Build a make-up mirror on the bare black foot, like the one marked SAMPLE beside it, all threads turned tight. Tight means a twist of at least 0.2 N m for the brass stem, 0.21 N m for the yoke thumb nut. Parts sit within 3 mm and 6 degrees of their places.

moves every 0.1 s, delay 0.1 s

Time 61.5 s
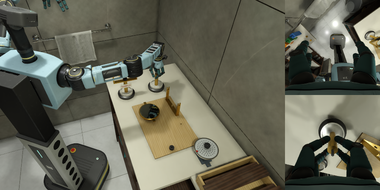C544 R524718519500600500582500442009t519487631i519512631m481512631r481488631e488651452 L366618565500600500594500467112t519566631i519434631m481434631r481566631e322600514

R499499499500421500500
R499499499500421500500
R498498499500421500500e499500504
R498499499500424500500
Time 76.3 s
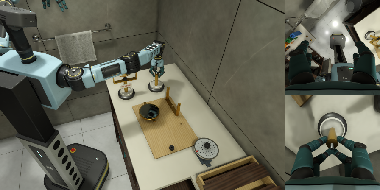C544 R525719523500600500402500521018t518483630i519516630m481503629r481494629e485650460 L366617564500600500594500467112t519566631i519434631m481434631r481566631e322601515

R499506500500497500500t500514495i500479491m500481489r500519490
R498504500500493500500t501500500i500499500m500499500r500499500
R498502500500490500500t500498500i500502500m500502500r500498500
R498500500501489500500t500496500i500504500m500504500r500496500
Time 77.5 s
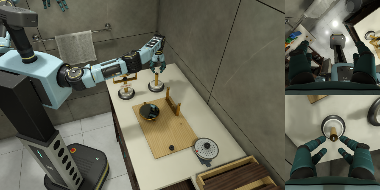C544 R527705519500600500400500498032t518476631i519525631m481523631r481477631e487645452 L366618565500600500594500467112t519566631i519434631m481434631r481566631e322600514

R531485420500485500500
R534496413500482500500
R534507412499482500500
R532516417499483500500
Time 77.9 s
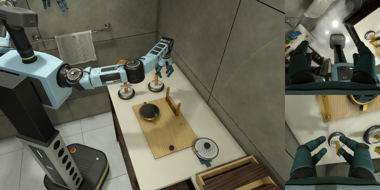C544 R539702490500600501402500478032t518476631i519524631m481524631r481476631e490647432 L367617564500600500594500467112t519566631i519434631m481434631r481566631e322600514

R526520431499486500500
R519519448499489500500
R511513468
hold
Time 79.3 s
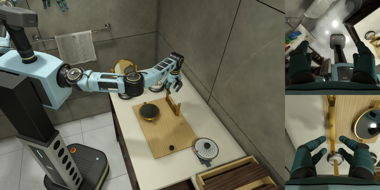C544 R545713474500600500406500467032t518476631i519524631m481524631r481476631e489653421 L366618565500600500594500467112t519566631i519434631m481434631r481566631e322600515

R499549499
R499553499
R498552499
R498548499
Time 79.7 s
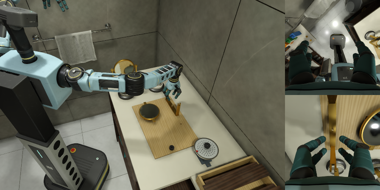C544 R546729474500600499406499467032t518476631i519524631m481524631r481476631e490654425 L367618565500600500594500467112t519566631i519434631m481434631r481566631e322600515

R498538498
R499528499
R499516499
R499507499
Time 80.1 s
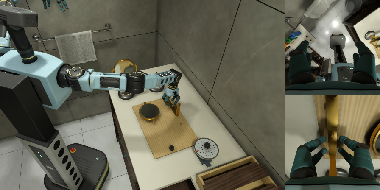C544 R546740474500600500406500467032t518476631i519524631m481524631r481476631e490656428 L366618565500600500594500467112t519566631i519434631m481434631r481566631e322600515

hold
hold
hold
Rt501505500i500495500m500495500r500505500
R498498500
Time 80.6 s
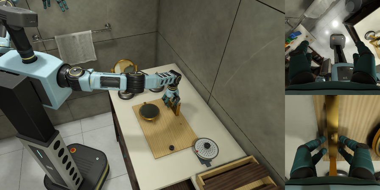C544 R546740473500600500406500467027t519479631i519522631m481522631r481478631e490657428 L366618565500600500594500467112t519566631i519434631m481434631r481566631e322600515

Rt500505500i500495500m500495500r500505500
Rt500505500i500495500m500495500r500505500
Rt500505500i500495500m500495500r500505500
Rt500501500i500495500m500495500r500505500
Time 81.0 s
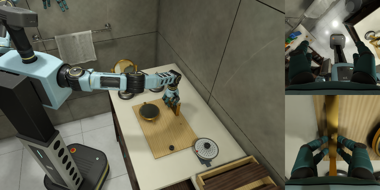C544 R545740474500600500406500467018t519483632i519518632m481518632r481483631e490657428 L366618565500600500594500467112t519566631i519434631m481434631r481566631e322600515

Rt500503498i500495498m500495498r500505498
Rt500506497i500491496m500491496r500509496
Rt500506498i500492497
hold
Rt500503500i500495499m500495499r500505499
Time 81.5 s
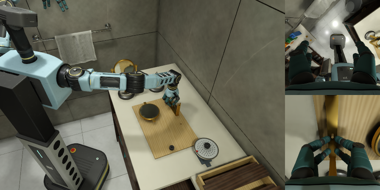C544 R545740474500600500406500467007t519488630i519512630m481512629r481489630e490656428 L366618565500600500594500467112t519566631i519434631m481434631r481566631e322600515

Rt500503499i500494498m500494498r500506498
Rt500504499i500493498m500493498r500507498
Rt500505498i500492497m500491497r500509497
Ri500490496m500490496r500510496
Rt500506497i500489495m500489495r500511495
R499500499t500507497i500488495m500488495r500512495
Rt500508497i500487494m500487494r500514494
R498499499t500509496i500486493m500485493r500515493
R498498499i500484493m500484493r500516493
R498497499t500510496i500483492m500483492r500517492
R499495499t500511495i500482491m500482491r500518491
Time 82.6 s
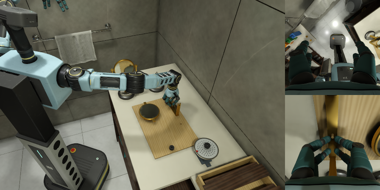C544 R545740474500600500406500467007t519488629i519511630m481512630r481489630e490656428 L367618565500600500594500467112t519566631i519434631m481434631r481566631e322600515

R499493499
R498491500
R498492500
hold
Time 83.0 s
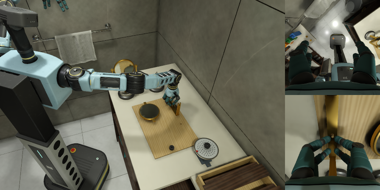C544 R545738474500600500406500467007t519488629i519511630m481512630r481489630e490656427 L366618565500600500594500467112t519566631i519434631m481434631r481566631e322600515

R498496499
hold
hold
hold
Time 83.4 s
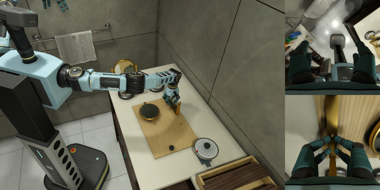C544 R545737474500600500406500467007t519488629i519511630m481512630r481489630e490656427 L367618565500600500594500467112t519566631i519434631m481434631r481566631e322600515

R498486500
R497475502500498500500
R493464510500492500500
R487459519500485500500
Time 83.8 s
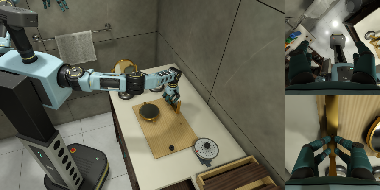C544 R544731475500600500407500463007t519488629i519511630m481512630r481489630e490655425 L367618565500600500594500467112t519566631i519434631m481434631r481566631e322600515

R479459532500476500500
R473461542500469500500
R470463548500465500500e501489520
R468464550500463500500e501485525
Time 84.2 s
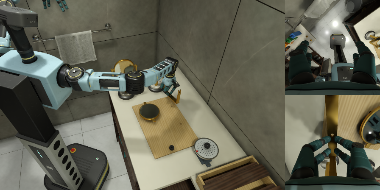C544 R538720486500600500420500439007t519488629i519511630m481512630r481489630e490653427 L366618565500600500594500467112t519566631i519434631m481434631r481566631e322600515

R468465550500462500500e501486528
R468465550500462500500e499484531
R468465551500461500500e498485535
R468466551500460500500
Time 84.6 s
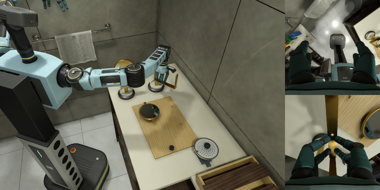C544 R528708504500600500456500410007t519488629i519511630m481512630r481489630e490648436 L367618565500600500594500467112t519566631i519434631m481434631r481566631e322600515

R470471547500461500500
R473479541500465500500
R478492531500475500500
R484503522
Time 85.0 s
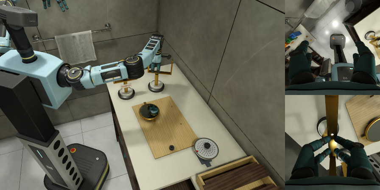C544 R520703517500600499491499400007t519488629i519511630m481512630r481489630e489645446 L366618565500600500594500467112t519566631i519434631m481434631r481566631e321600514

R490507512
hold
hold
R498499500
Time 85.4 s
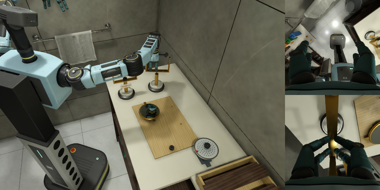C544 R518705519500600500493500400007t519488629i519511630m481512630r481489630e488645448 L367618565500600500594500467112t519566631i519434631m481434631r481566631e321600514

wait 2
R498500500
R498501500
R498504499
R498506499
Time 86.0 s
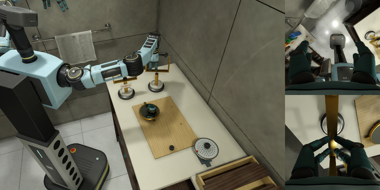C544 R518705519500600500493500400007t519488629i519511630m481512630r481489630e488645449 L367618565500600500594500467112t519566631i519434631m481434631r481566631e321600514

R498508499
R498510499
R498510499
R499510499
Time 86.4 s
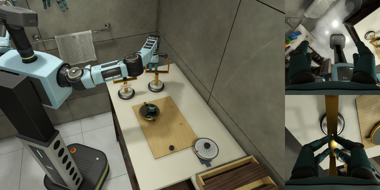C544 R518708519500600500493500400007t519488629i519511630m481512630r481489630e488646449 L367618565500600500594500467112t519566631i519434631m481434631r481566631e321600514

R499507499
hold
hold
hold
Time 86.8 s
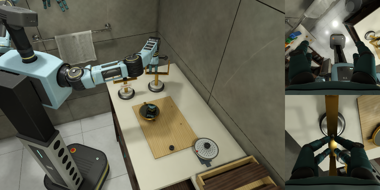C544 R518711519500600500493500400007t519488629i519511630m481512630r481489630e488647449 L366618565500600500594500467112t519566631i519434631m481434631r481566631e321600514

Rt500510496i500484492m500484492r500516492
Rt500501499i500495497m500495497r500505497
Rt500491501i500508501m500508501r500492501
Rt500488502i500513502m500512502r500487502
Rt500486502i500514502m500514502r500486502
Rt500493501i500508501m500508501
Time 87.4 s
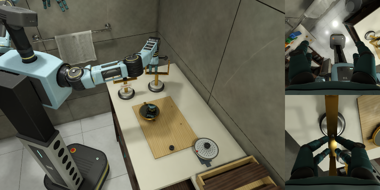C544 R518711519500600500493500400027t519478631i519521631m481521631r481479631e488647449 L367618565500600500594500467112t519566631i519434631m481434631r481566631e322600514

R498499499t500498500r500497500
hold
hold
hold
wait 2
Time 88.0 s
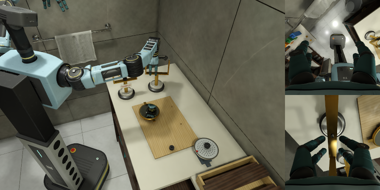C544 R518711519500600500493500400033t519475631i519524631m481524631r481476631e488647449 L366618565500600500594500467112t519566631i519434631m481434631r481566631e321600514

R499492499
R499479498
R501471487501497500500
R503471467501491500500
R507480444500485500500
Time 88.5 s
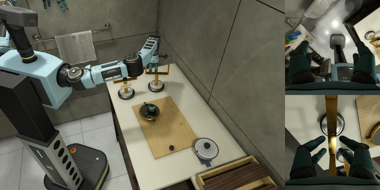C544 R518705518500600500495500400033t519475631i519524631m481524631r481476631e489646445 L366618565500600500594500467112t519566631i519434631m481434631r481566631e321600514

R510491423500480500500
R512500411499477500500
R513504406500476500500
R513504404499475500500
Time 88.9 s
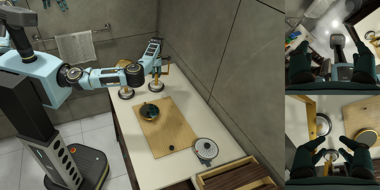C544 R523702492501600501519501402033t519475631i519524631m481524631r481476631e489651422 L367617564500600500594500467112t519566631i519434631m481434631r481566631e322600514

R513503404499474501500e478534433
R513502403499474500500e473535439
R512502403499474501500e470533446
R512503403499474501500e468520450
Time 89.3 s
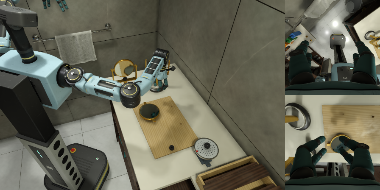C544 R527703466501600501541501409033t519475631i519524631m481524631r481476631e482662401 L366618565500600500594500467112t519566631i519434631m481434631r481566631e322600515

R512504402498474500500e467506453
R513509403498473500500e467501458
R513517405498473499500e468502464
R513529408499473500500e469504470
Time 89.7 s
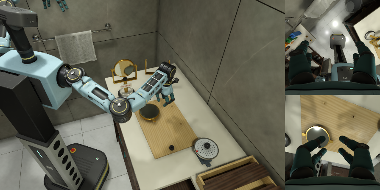C544 R531705436500600501565501424033t519475631i519524631m481524631r481476631e471664387 L366618565500600500594500467112t519566631i519434631m481434631r481566631e322600515

R512540412499474500500e474505477
R512547416499475500500e479506483
R511550420499475499500e484506488
R509546429499478499500e489506493
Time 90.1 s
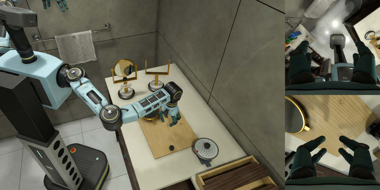C544 R536717410499600501584501445033t519475631i519524631m481524631r481476631e464666381 L366618565500600500594500467112t519566631i519434631m481434631r481566631e322601515

R506537442499482499500e494506497
R504525459499487499500
hold
hold
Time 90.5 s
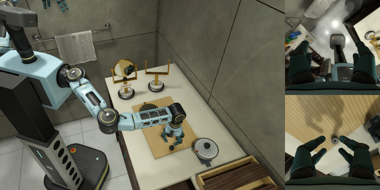C544 R538729392499600500593501463033t519475631i519524631m481524631r481476631e463668380 L366618565500600500594500467112t519566631i519434631m481434631r481566631e322600515

hold
R499500498
hold
hold
R499511499t500505500i500495500m500495500r500505500
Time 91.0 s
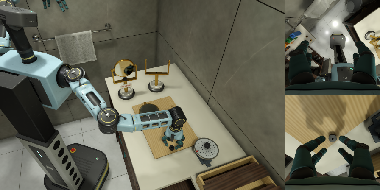C544 R538730391500600500593500464032t519476631i519524631m481524631r481476631e463668380 L366618565500600500594500467112t519566631i519434631m481434631r481566631e322600515

R499522499
R499529500t500505500i500495500m500495500
R500527500t500503499i500496499m500496499r500504499
R499519500t500511496i500484494m500484494r500516494
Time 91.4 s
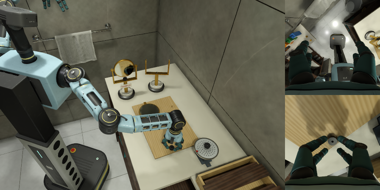C544 R538737391500600500593500464022t519481631i519519631m481519631r481481631e464669381 L366618565500600500594500467112t519566631i519434631m481434631r481566631e322600515

Rt500504499i500493498m500493498r500507498
Rt500509497i500486495m500486495r500514495
Rt500495502i500508503m500508503r500493503
hold
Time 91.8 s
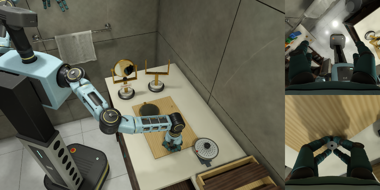C544 R538740391500600500593500464004t519488629i519509628m481508627r481491628e464670382 L366618565500600500594500467112t519566631i519434631m481434631r481566631e322600515

Ri500512504r500489504
Rt500502501i500499502m500499502r500500502
Ri500496501m500497501
Rt500504500m500496500r500505500
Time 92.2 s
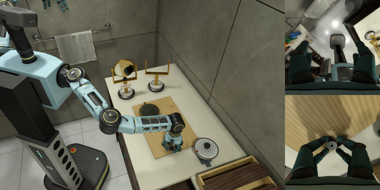C544 R538740391500600500593500464014t519485631i519515632m481515631r481485631e464670382 L366618565500600500594500467112t519566631i519434631m481434631r481566631e322600515

Rt500505500i500494500m500494500r500506500
Ri500494500r500506500
Rt500504500i500494499m500495500r500506500
Rt500505500i500494499m500495500r500506500
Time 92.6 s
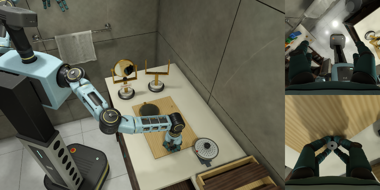C544 R538740391500600500593500464003t519490631i519509632m481509631r481491632e464670382 L366618565500600500594500467112t519566631i519434631m481434631r481566631e322600515

Rt500505500m500495500r500505500
Rt500501500i500497499m500497499r500503499
Rt500510495i500483492m500483492r500518491
Rt500520488i500469480m500469480r500532479
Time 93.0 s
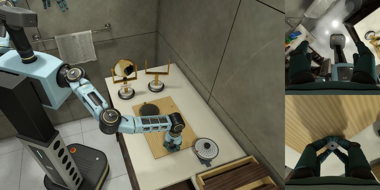C544 R538740391500600500593500464000t519494630i519505630m481504631r481496631e464670382 L366618565500600500594500467112t519566631i519434631m481434631r481566631e322600515

Rt500526482i500462469m500462469r500539468
Rt499523484i500466472m500465471r500535471
Rt499523485
hold
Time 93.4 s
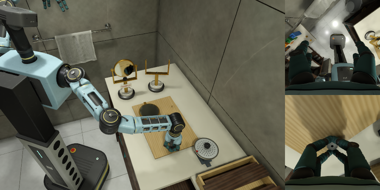C544 R538740391500600500593500464000t520497629i519503630m481503630r481497630e464670382 L366618565500600500594500467112t519566631i519434631m481434631r481566631e322600515

hold
hold
hold
hold
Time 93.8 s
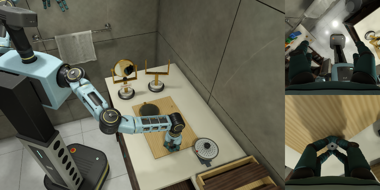C544 R538740391500600500593500464000t520497629i519503630m481503630r481497630e464670382 L366618565500600500594500467112t519566631i519434631m481434631r481566631e322600515

hold
R499497500
R499486503e499499499
R498475510500499500500e499496498
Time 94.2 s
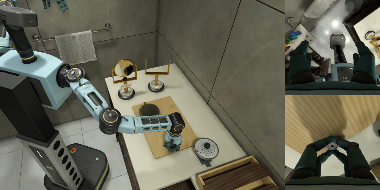C544 R538738391500600500593500464000t520498628i519504631m481503630r481497630e464670381 L366618565500600500594500467112t519566631i519434631m481434631r481566631e322600515

R496468529500493500500e499494498
R493468550500486500500i500464470e504492501
R491471570500480500500e510492506
R490473582500477500500t498520487e516493512
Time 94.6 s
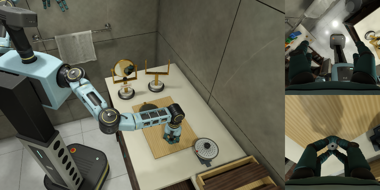C544 R537729407500600500597500477000t520498628i519505631m481503630r481497630e464668381 L366618565500600500594500467112t519566631i519434631m481434631r481566631e322600515

R489474589501475500500e521493517
R488474591501475501500e527492524
R488475592501475501500e531490530
R488475593501474501500e534487537
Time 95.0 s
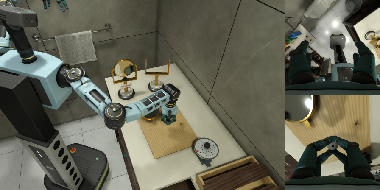C544 R534721435500600500600500504000t520499628i519505632m481503630r481497630e471665387 L366618565500600500594500467112t519566631i519434631m481434631r481566631e322600515

R488475593501474500500e535483542
R488474593501474500500e535481549
R487474593500474500500i500462468e533479555
R487474593500474500500
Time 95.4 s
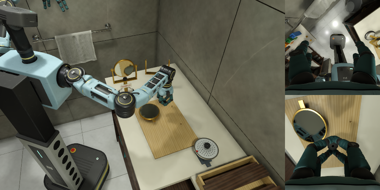C544 R531714460500600499596500528000t520500627i519505632m481503630r481497630e482660401 L366618565500600500594500467112t519566631i519434631m481434631r481566631e322600515

R488474593501474500500
R488474592501475500500
R488475592501475500500
R488475592501475500500
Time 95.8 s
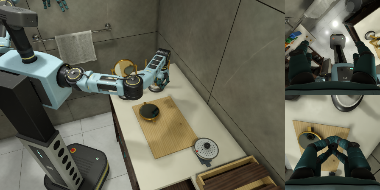C544 R528707489500600499585501553000t520500627i519507632m481503630r481497630e490651423 L367618565500600500594500467112t519566631i519434631m481434631r481566631e322600515

R488478587501476500500
R489484577501477500500
R491498557501484500500
R494511536501490499500
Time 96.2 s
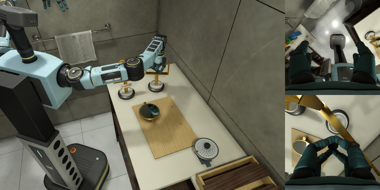C544 R525702514499600499569502572000t520500627i519507632m481503630r481497630e489646447 L366618565500600500594500467112t519566631i519434631m481434631r481566631e322600514

R497514518
hold
hold
R498500500501500500500
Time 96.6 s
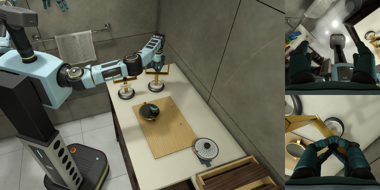C544 R525705519500600499567501575000t520500627i519507632m481503630r481497630e488647452 L367617565500600500594500467112t519566631i519434631m481434631r481566631e322600514

hold
hold
R498500499502500497500
R498500498503500494500
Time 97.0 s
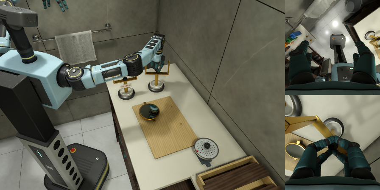C544 R524705519500600500567500575000t520500627i519507632m481503630r481497630e488647451 L366618565500600500594500467112t519566631i519434631m481434631r481566631e322600514

R498500498504500491500t499518488e503495485
R497500498504500491500t499515491i500464473m500470477r500531476
R497503499503500493500
R497506499i500466474
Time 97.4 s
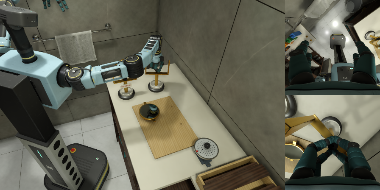C544 R524706519509600504566491574000t520500627i519506632m481503630r481497630e489646446 L366618565500600500594500467112t519566631i519434631m481434631r481566631e322600514

R498508499501500498500i500465474m500469477r500532476
R498509499500501499500t499516491i500464473m500468476r500533475
R498507499500506499500t499516490i500464472m500468475
R498504500500513500500t499517489i500462469m500467473r500534472
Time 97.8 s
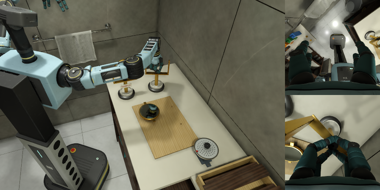C544 R524709518511599504567489573000t520500627i519507632m481503630r481497631e489647445 L367618565500600500594500467112t519566631i519434631m481434631r481566631e322600514

R498501500500522500500t499518488i500460467m500465471r500536470
R498501501500531500500
R498500501500541500500
R498500501500549500500
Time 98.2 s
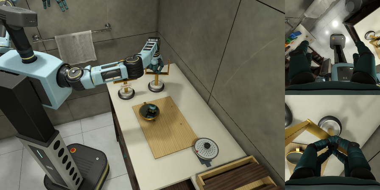C544 R524709519512599501585489551000t520501626i519507632m481503630r481497631e489647447 L366618565500600500594500467112t519566631i519434631m481434631r481566631e322600515

R498500501500557500500
R499500501500561500500
R499500502500564500500
R499500502500565500500
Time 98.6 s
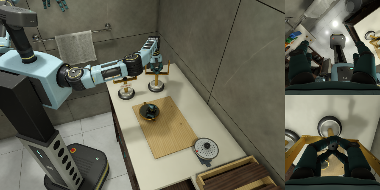C544 R524709519509599493598490484000t520501626i519507632m481503630r481497631e487647452 L366618565500600500594500467112t519566631i519434631m481434631r481566631e322600514

R499500501500565499500
R500500501500565499500e493500521
R500500501500563500500
R500500501500559500500
